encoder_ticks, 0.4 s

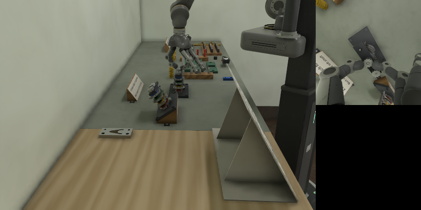R joints -17 35 22 120 -34 34 -138, 430 269 126, 0 0 -100, -99 -13 -1, 19, tips 0 -23 159, 30 124 157, 0 19 160, -30 124 157. Torso joints 867. Base. Camera -601 1374 552, 68 -63 -38, -69 -73 -3
1852,2444,2294,3418,1656,2429,483,19,0,-23,159,30,124,157,0,19,160,-30,124,157,867,0,0,2048

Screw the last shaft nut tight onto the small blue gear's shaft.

1789,2434,2222,3414,1749,2421,696,4,0,-8,149,30,117,163,0,-4,147,-30,118,163,866,0,0,2048
